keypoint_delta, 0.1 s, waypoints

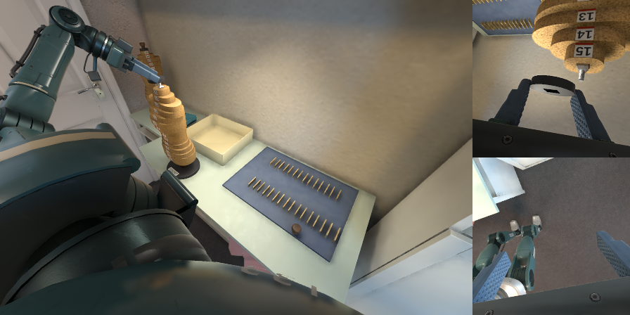R 444 183 -153, 0 100 0, 69 0 -72, 110. L -268 178 595, 70 64 32, -42 1 91, 52. Base. Head 46 42. Camera 642, 0 67 74, 100 0 0

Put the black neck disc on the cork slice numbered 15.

R500500500 L493507532501500497497501507 B500499500
